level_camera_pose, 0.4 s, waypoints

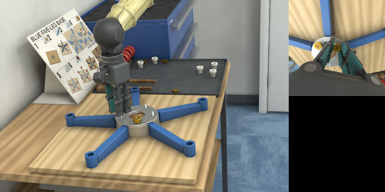R -131 550 1137, 1 100 0, -63 0 78, 22. Base. Camera 657, -4 42 91, 99 10 0
R467638534501600500437500578022 B500500500

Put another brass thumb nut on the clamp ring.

R467640534501600500437500578000
